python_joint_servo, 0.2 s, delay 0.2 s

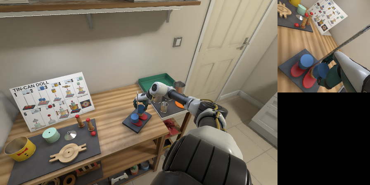R joints -5 64 64 -81 47 127, 409 -543 879, 1 0 -100, 97 23 1, 45, tips 15 16 124, 24 75 125, 6 76 125, -10 43 56, -22 41 51. Torso joints 397. Base. Head -51 39. Camera 50 -73 1510, 48 -60 -64, -78 -63 1
arm.servo_j([-0.089, 1.118, 1.118, -1.412, 0.813, 2.211])
arm.gripper.move(0.045)
arm.move_thumb(0.015, 0.016, 0.124)
arm.move_index(0.024, 0.075, 0.125)
arm.move_middle(0.006, 0.076, 0.125)
arm.move_ring(-0.010, 0.043, 0.056)
arm.move_little(-0.022, 0.041, 0.051)
torso.move(0.397)
base.move(0.000, 0.000, 0.000)
head.move(-0.890, 0.682)

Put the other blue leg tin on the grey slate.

arm.servo_j([-0.034, 1.033, 1.051, -1.472, 0.829, 2.161])
arm.gripper.move(0.030)
arm.move_thumb(0.016, 0.045, 0.117)
arm.move_index(0.022, 0.061, 0.122)
arm.move_middle(0.006, 0.060, 0.120)
arm.move_little(-0.021, 0.041, 0.052)
